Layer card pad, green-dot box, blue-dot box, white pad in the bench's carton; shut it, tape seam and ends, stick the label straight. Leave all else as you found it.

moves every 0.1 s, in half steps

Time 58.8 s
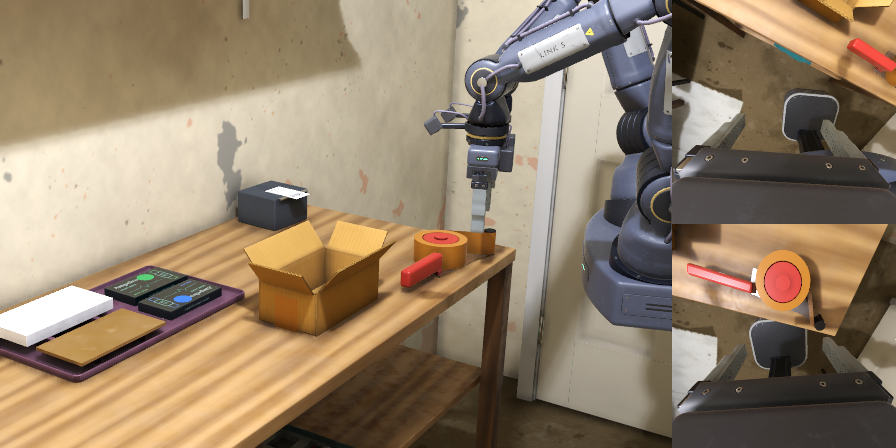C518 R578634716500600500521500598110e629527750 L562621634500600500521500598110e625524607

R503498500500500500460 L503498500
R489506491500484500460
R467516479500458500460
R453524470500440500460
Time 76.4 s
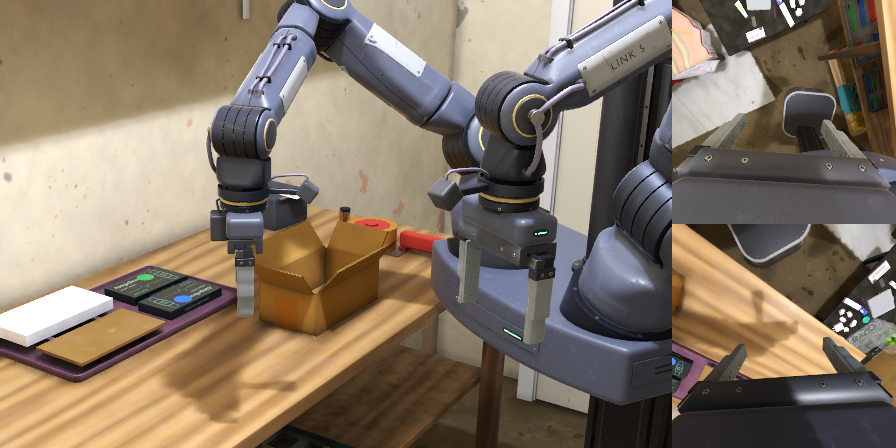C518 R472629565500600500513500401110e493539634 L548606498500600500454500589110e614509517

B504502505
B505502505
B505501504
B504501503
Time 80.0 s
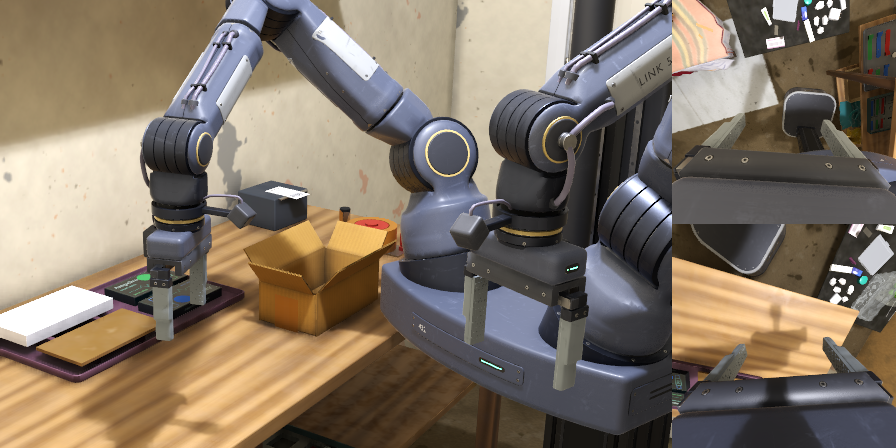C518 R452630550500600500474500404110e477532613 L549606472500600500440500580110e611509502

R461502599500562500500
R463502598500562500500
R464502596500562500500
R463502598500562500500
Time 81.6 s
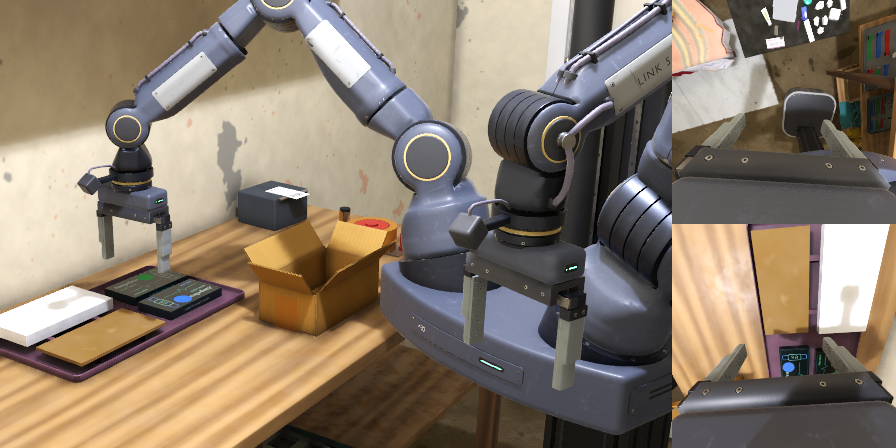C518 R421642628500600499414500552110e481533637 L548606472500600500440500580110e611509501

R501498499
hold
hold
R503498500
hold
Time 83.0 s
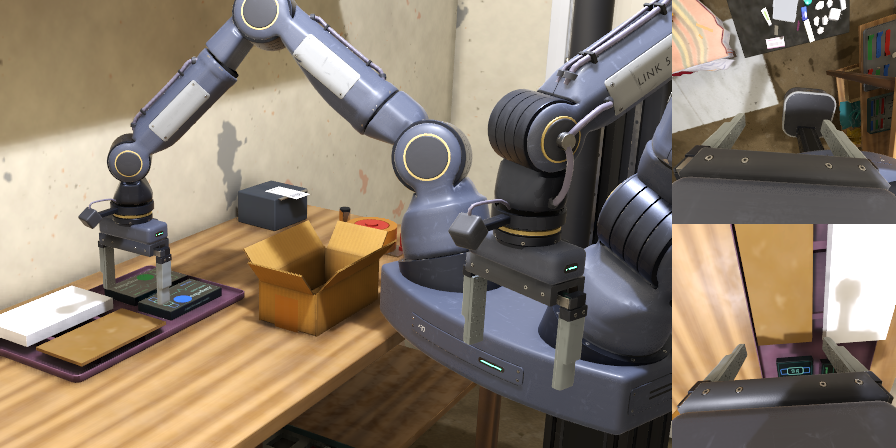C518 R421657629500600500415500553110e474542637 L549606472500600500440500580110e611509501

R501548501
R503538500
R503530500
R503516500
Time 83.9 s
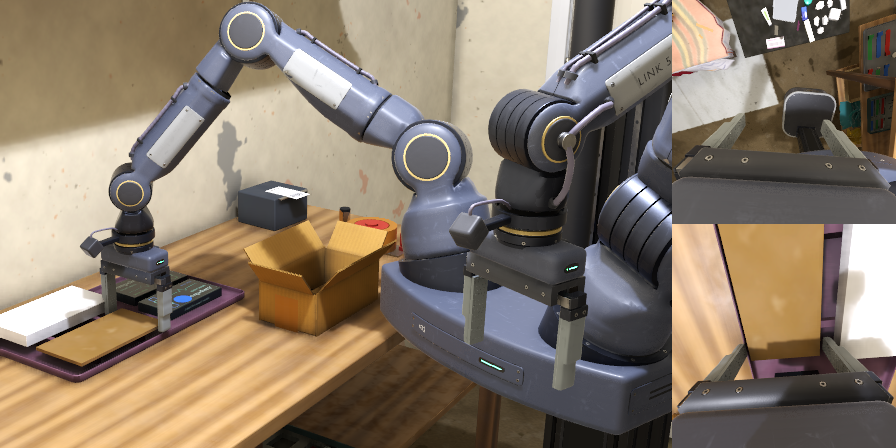C518 R421668629500600500415500553110e470548637 L549606472500600500440500580110e611509502

R503498500
hold
hold
hold
hold
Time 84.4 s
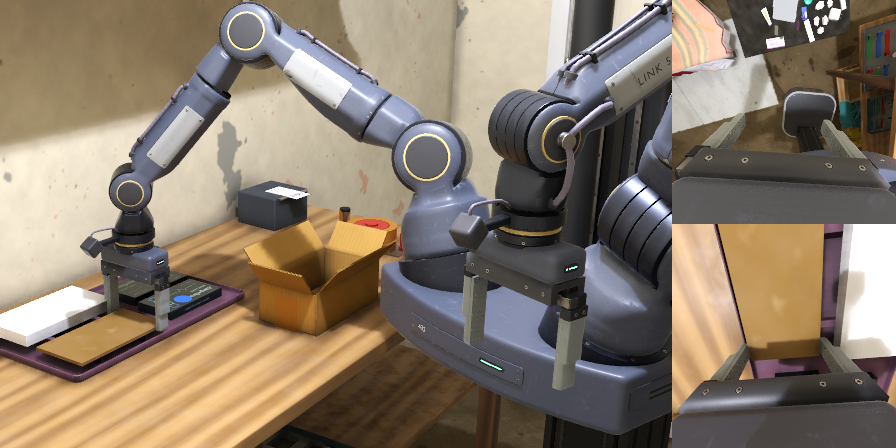C518 R421668629500600500415500553099e470548637 L549606472500600500440500580110e611509502

R503464500
R503430500
R501408499
R503398500
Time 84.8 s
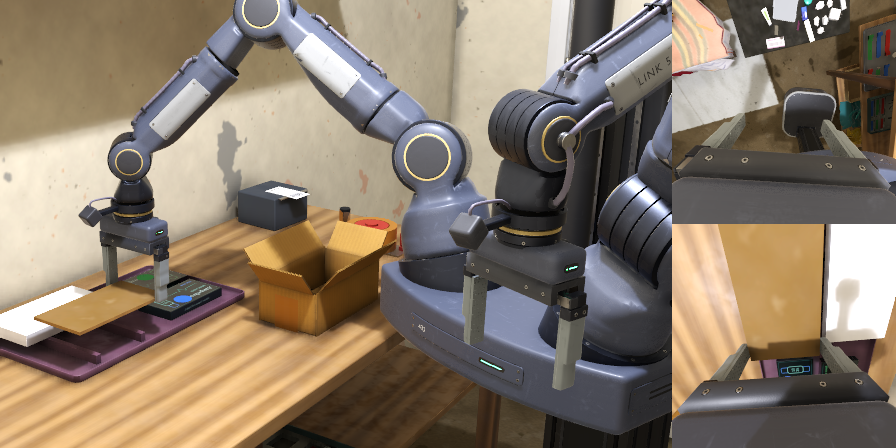C518 R421652629500600500415500553099e475540637 L549606472500600500440500580110e611509502

R511396506
R525400512501500499500
R551428526503500497500
R576456538504500496500
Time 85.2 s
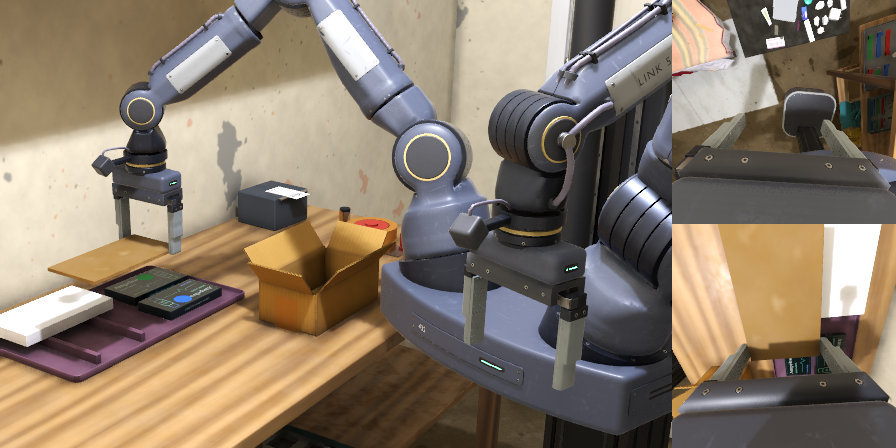C518 R426635632501600501415500553099e488528637 L549606472500600500440500580110e611509501

R593476547506500497500
R597488549506500497500
R597494549506500495500
R597494549506500495500
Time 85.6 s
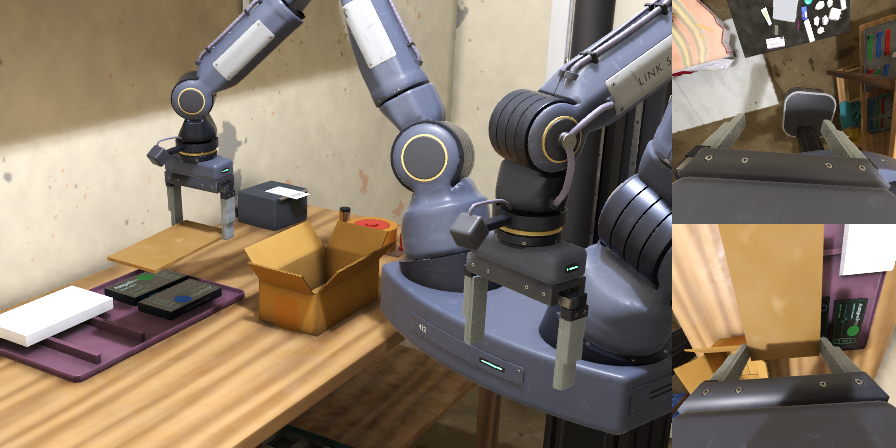C518 R450632644504600506415500553099e501518638 L549606472500600500440500580110e611509501

R599492550504500496500
R599492550504500496500
R599494550507500496500
R596494550507500496500
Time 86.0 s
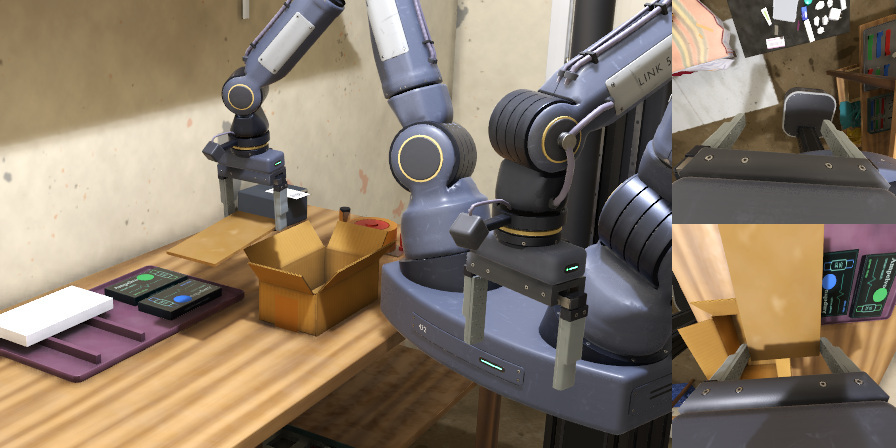C518 R468630653506599510415500553099e514512636 L549606472500600500440500580110e610509501

R599492550506500495500
R599492550504502496500
R599492550506502497500
R599494550507500496500
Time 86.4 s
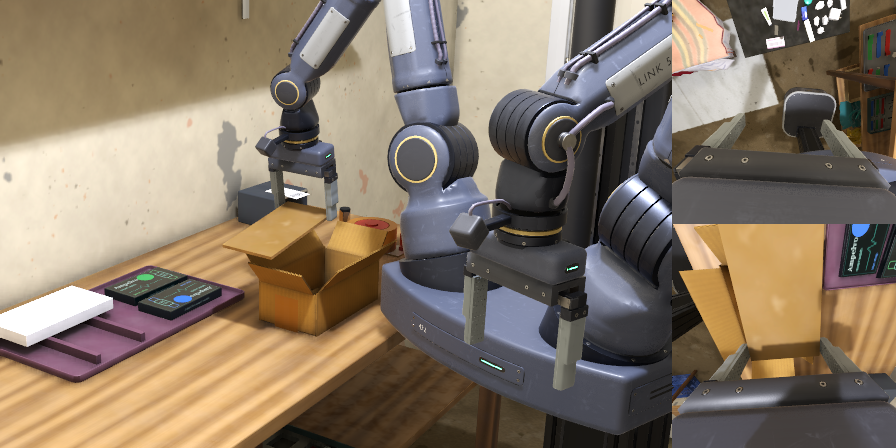C518 R490629664508599513415500553099e525508632 L549606472500600500440500580110e610509501

R597494549506500495500
R589494546506500495500
R553494527
R519498509
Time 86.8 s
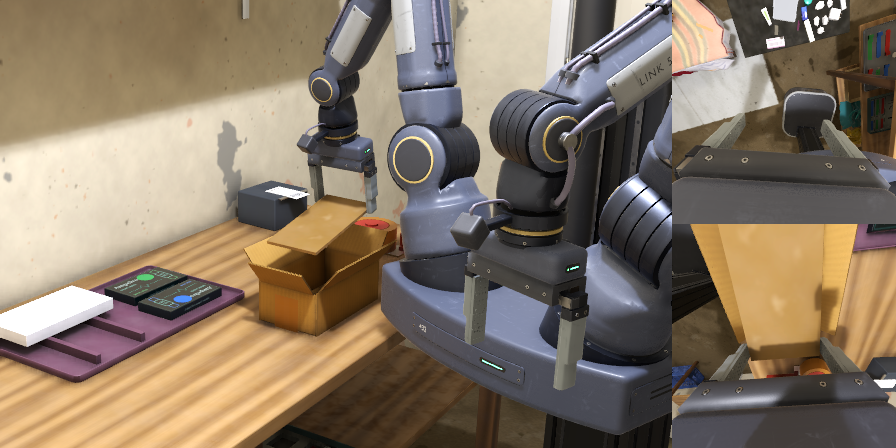C518 R507628673511598517415500553099e529506628 L549606472500600500440500580110e610509501

hold
hold
hold
R500498500
R499510501507500496500
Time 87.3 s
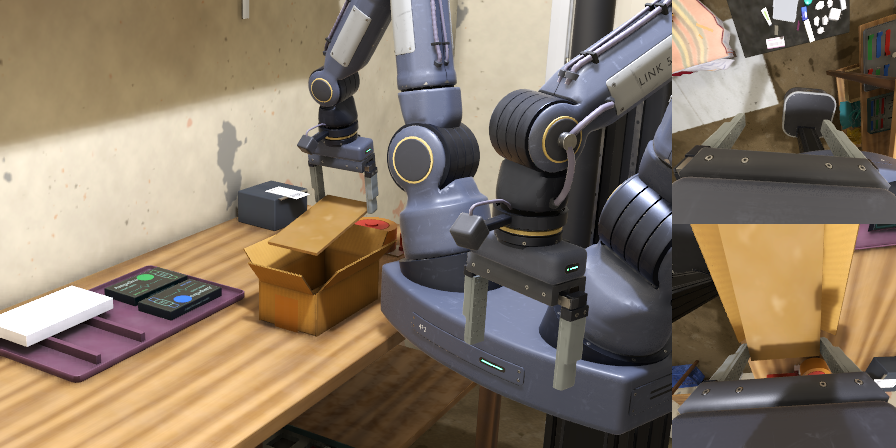C518 R507628673511598517415500553099e529507628 L549606472500600500440500580110e610509501

R496532504517500489500
R493548501522500485500
R490554493525500485500
R491550487520500489500
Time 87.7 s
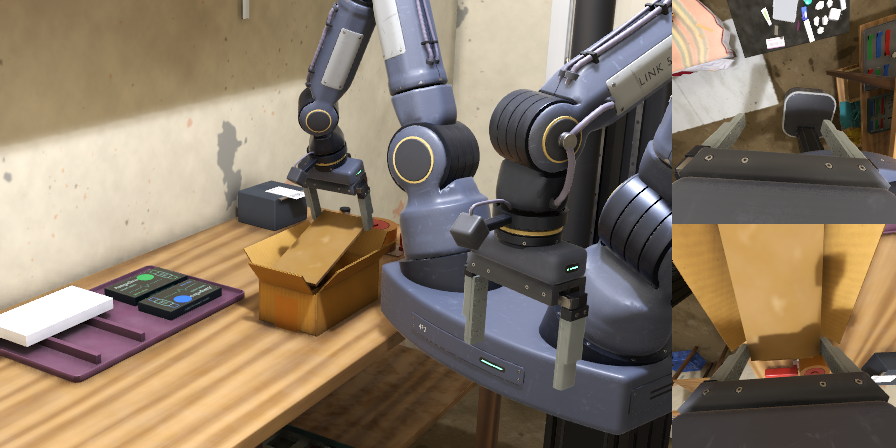C518 R506636673520593530415501553099e518511636 L549606472500600500440500580110e611509501

R493544490513500496500e444532536
R496542493507500499500
R499542496506500497500
R499532496503500497510
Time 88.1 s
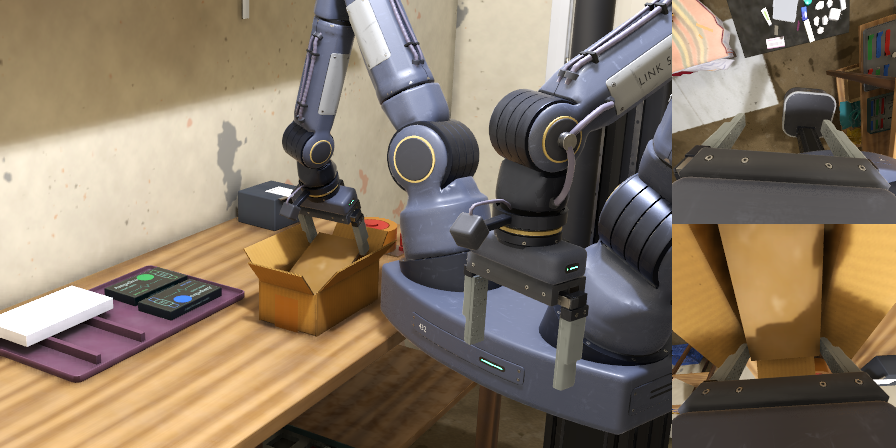C518 R504647671524589539415500553099e505518643 L549606472500600500440500580110e610509501

R500514497501500499506
hold
hold
hold
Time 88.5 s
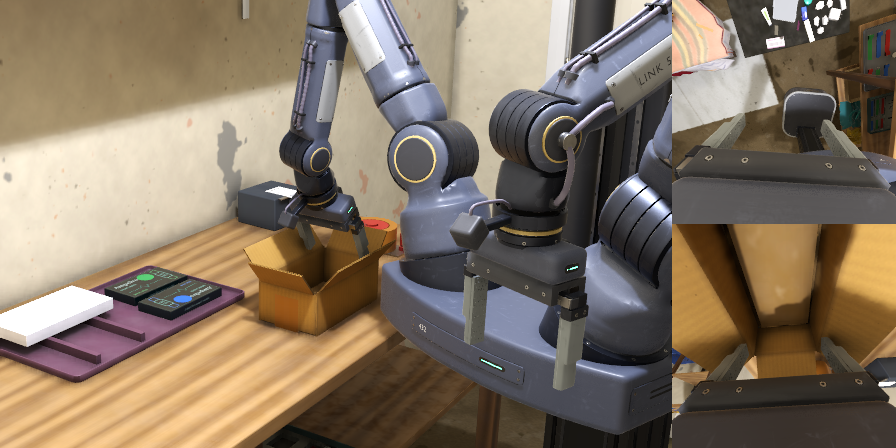C518 R504649670524589539415500553105e503520644 L549606472500600500440500580110e610509501

hold
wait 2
R501454501
R496412501497502503486
R470420498491502505500
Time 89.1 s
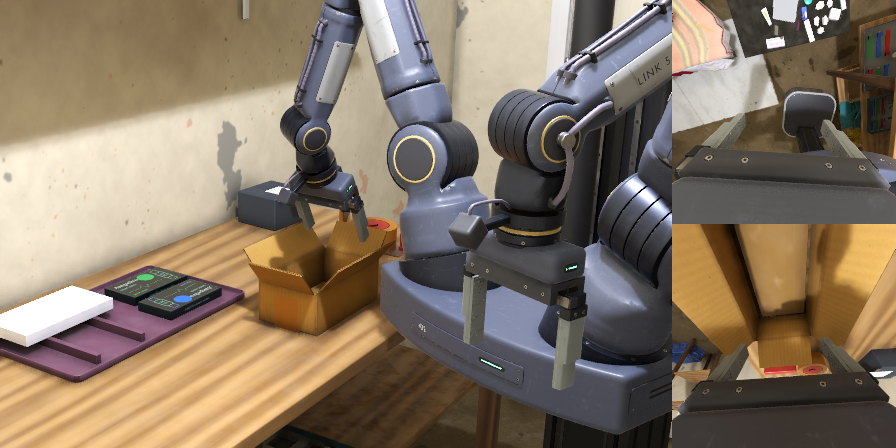C518 R503637670523590538415500553105e513513639 L549606472500600500440500580110e610509501

R438446498487500509500
R411476501486500508500
R395492502486500508500
R392500502487500509500
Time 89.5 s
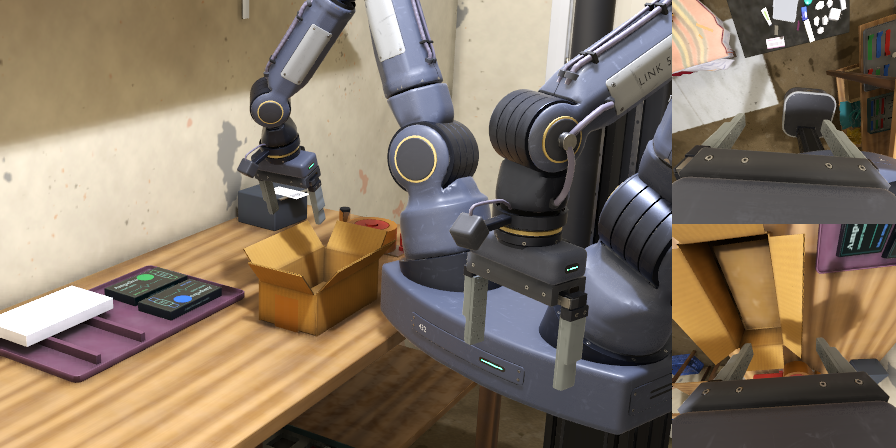C518 R483633670518594528415500553091e515512637 L549606472500600500440500580110e610509501

R394500500487500509500
R394500500487500509500
R391500500487502509500
R391500500488502508500
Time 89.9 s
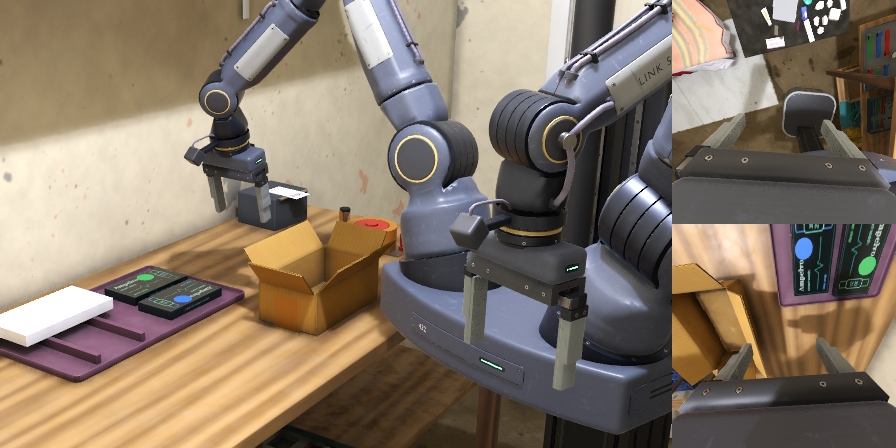C518 R461633671513597519416500554091e504518642 L549606472500600500440500580110e610509501

R394500500488500508500
R392500502487500509500e455544528
R395500502487500509500e455548528
R395504502488500511500e451554524
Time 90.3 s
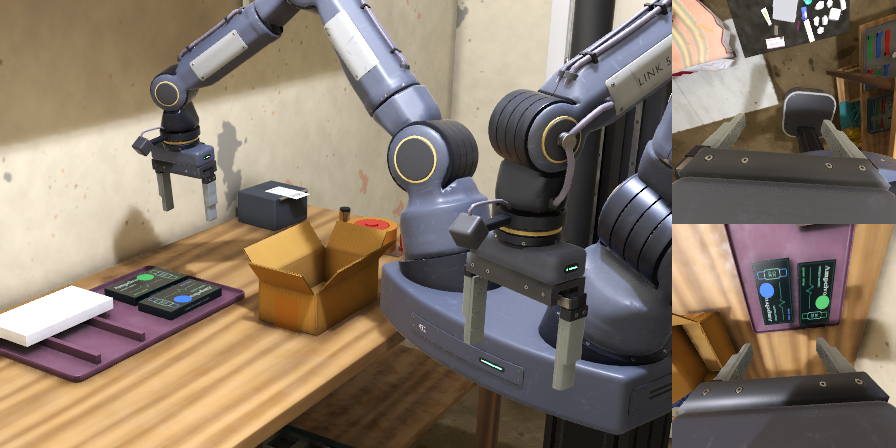C518 R437633671507599510416501554091e494528648 L549606472500600500440500580110e610509501

R397512501488500511500e448560521
R407534500488502508500e444570522
R421550500488502508500
R456538500
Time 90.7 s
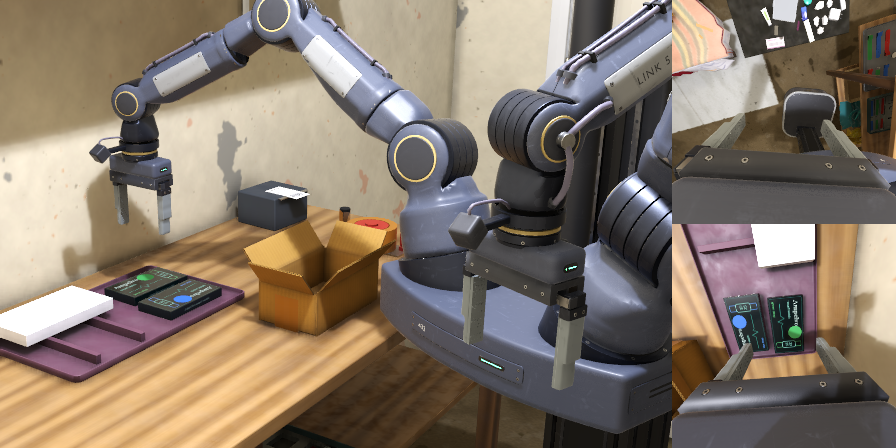C518 R415641671501600500417501555091e482543653 L548606472500600500440500580110e610509501

R487512501
hold
hold
R507534507
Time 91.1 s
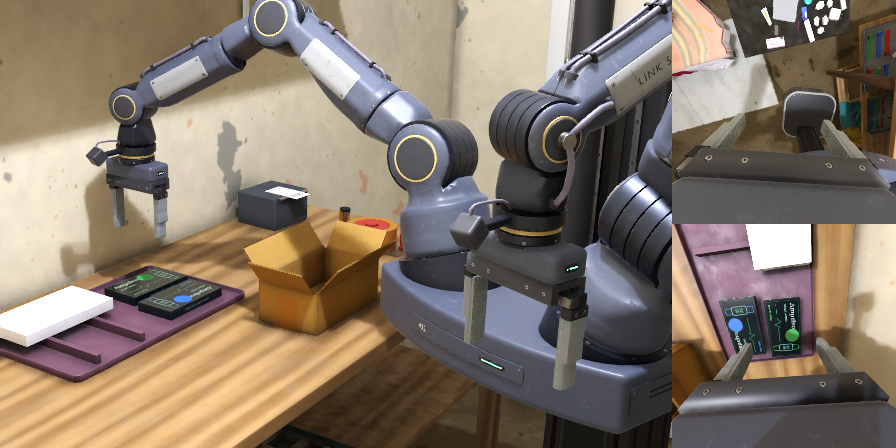C518 R414642671500600500416500555091e481545653 L549606472500600500440500580110e610509501

R511568515
R511578515
R508572512
R505564506
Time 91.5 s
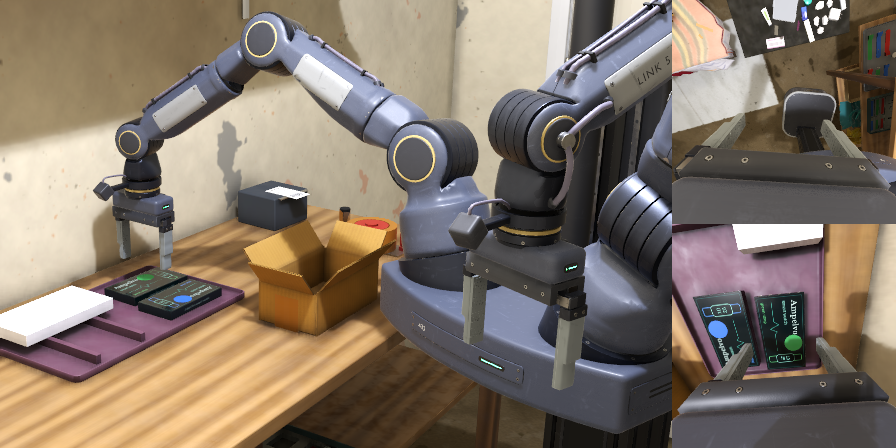C518 R416660674500600500417500555091e477554656 L549606472500600500440500580110e610509501

R504552502
R504542499
R503530500
R503514500
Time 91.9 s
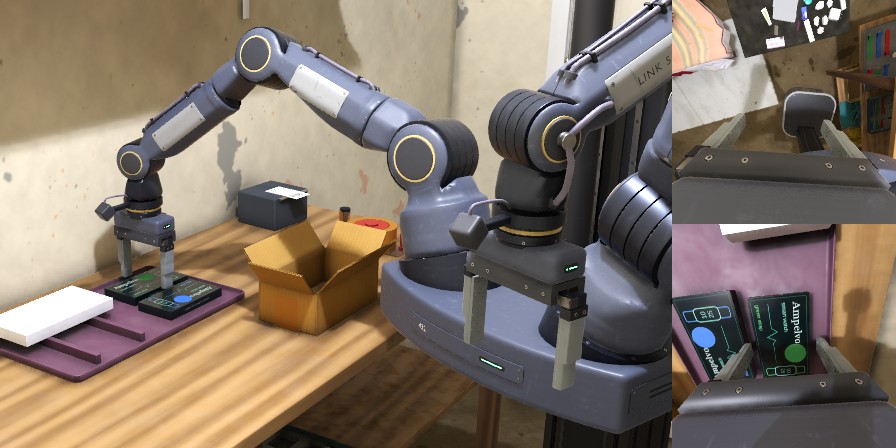C518 R416667674500600500416500555092e475560657 L549606472500600500440500580110e610509501

R503510500501500501480
hold
hold
hold
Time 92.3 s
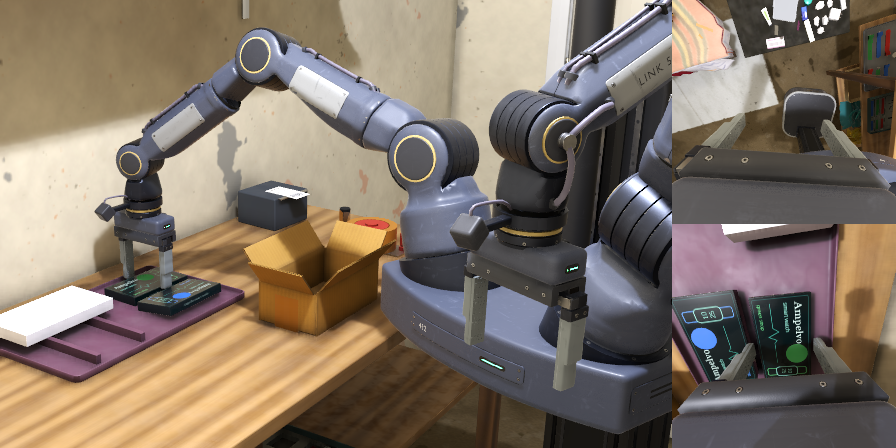C518 R416667674501600499417502555077e475561657 L549606472500600500440500580110e610509501

hold
hold
hold
R501506501500500503494
hold
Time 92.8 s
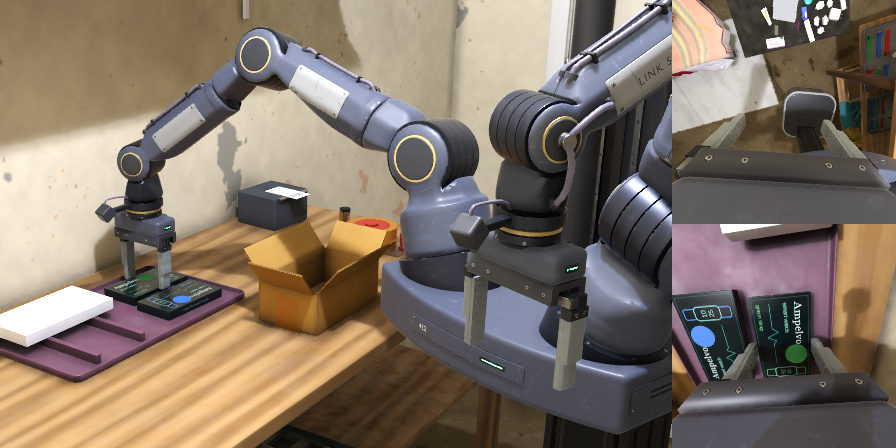C518 R416668674500600500416501555077e475560657 L549606472500600500440500580110e610509501

hold
R501472501
R501438501
R501406499
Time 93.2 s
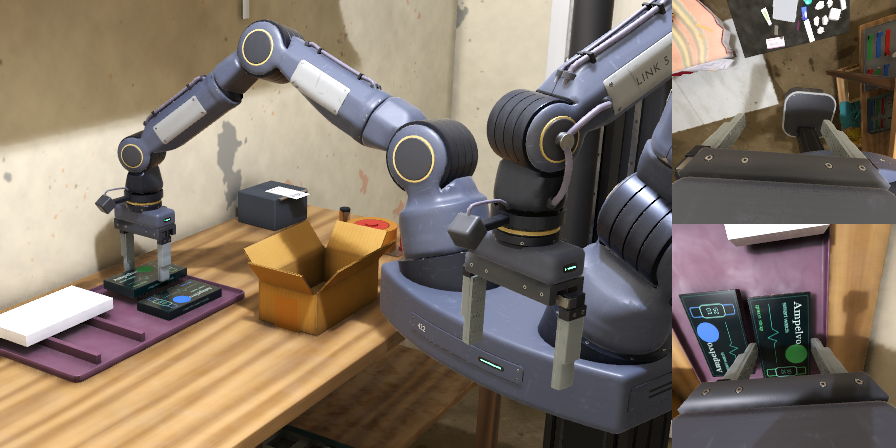C518 R416662674499600500417500555077e477556656 L548606472500600500440500580110e610509501

R504396499
R509388497
R521398494
R551422490500498500500
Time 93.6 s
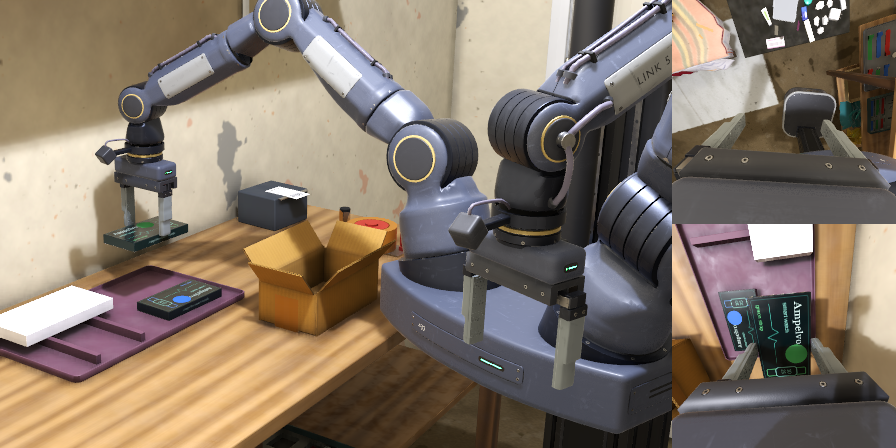C518 R417642674499600500417499555077e484542653 L549606472500600500440500580110e610509501

R581454484
R597476481
R604492480
R607500480
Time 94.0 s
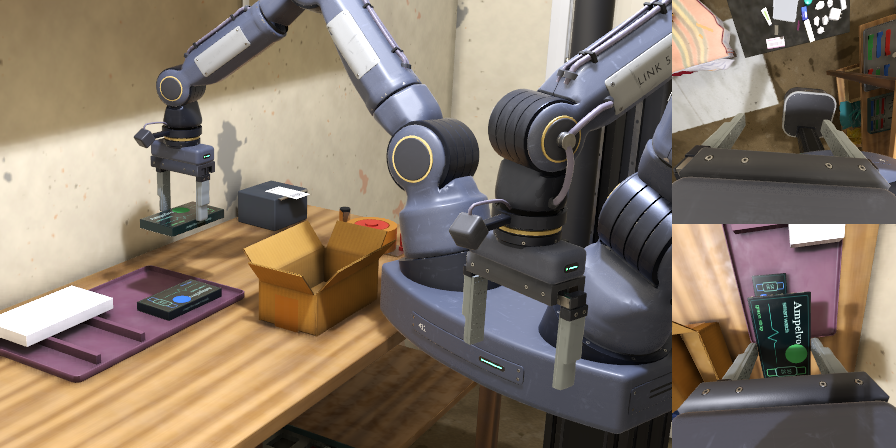C518 R437633670499600500416499554077e497527650 L549606472500600500440500580110e610509501

R607500480
R607498480499498499500
R607498480
R604500480
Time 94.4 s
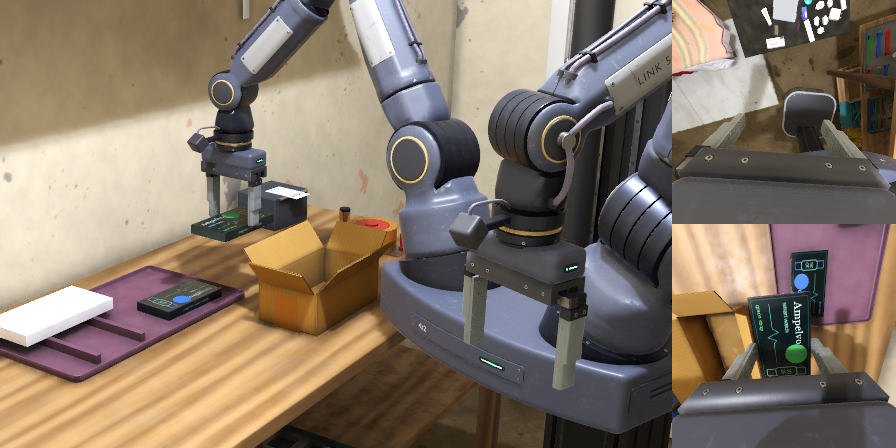C518 R458634666499600500416499553077e509517644 L549606472500600500440500580110e610509501

R607500480
R607500480
R604500480
R607500480
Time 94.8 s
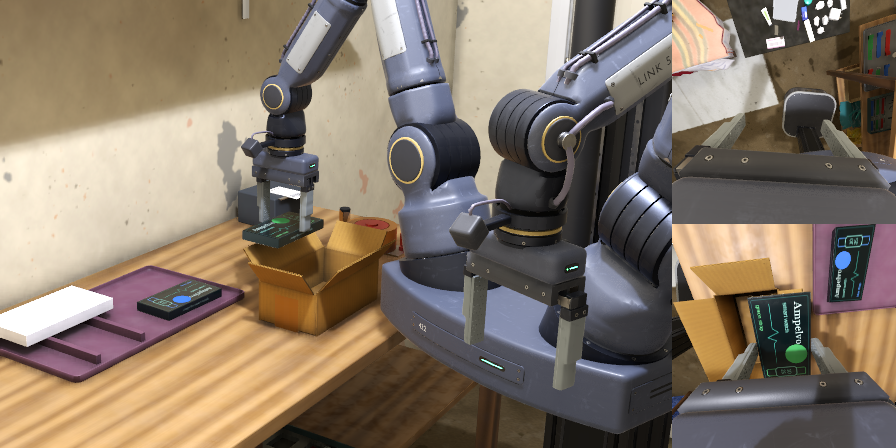C518 R483634660499600500416499554077e519510636 L549606472500600500440500580110e610509501

R600500481500498500500
R560500488
R521498497
R501498501500500497500
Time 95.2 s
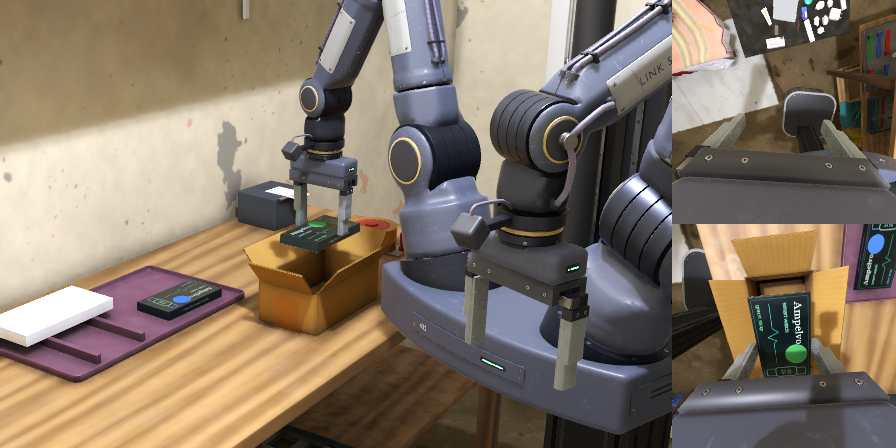C518 R497634657499600500415499553077e524507630 L549606472500600500440500580110e610509501

hold
hold
hold
hold
R500500500
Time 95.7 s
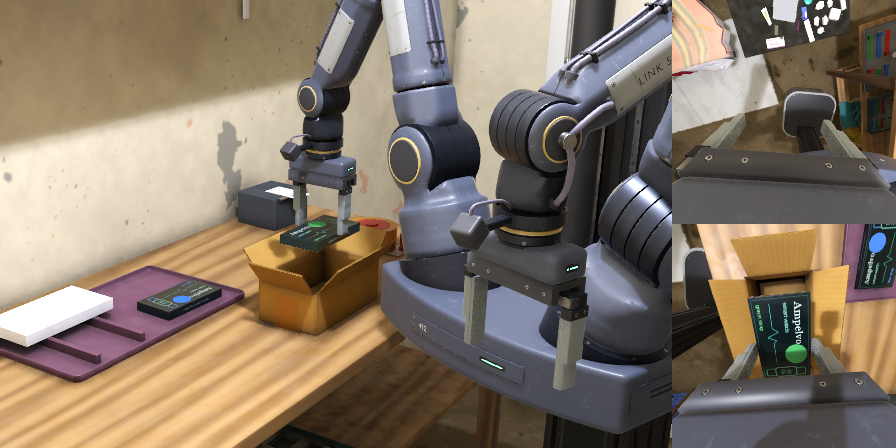C518 R497634658500600500415500553077e524508630 L549606472500600500440500580110e610509501

R499500501
hold
hold
hold
R506540503
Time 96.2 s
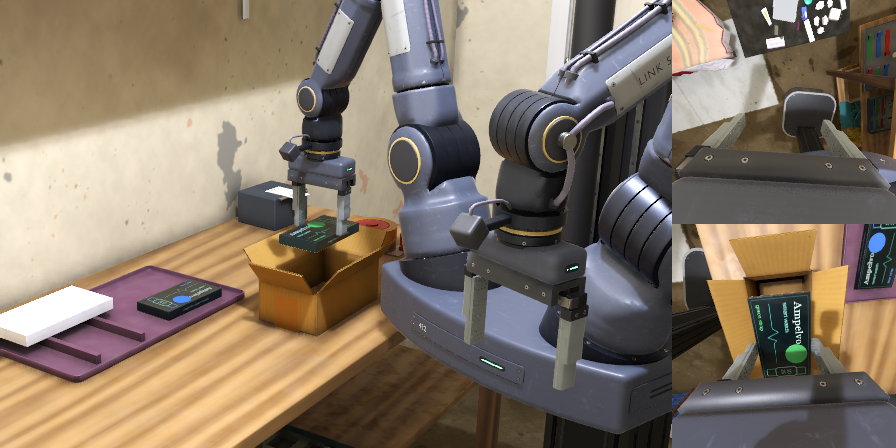C518 R496634658500600500415500553077e524508631 L549606472500600500440500580110e610509501

R507580504
R504588504
R501580501
R501578499
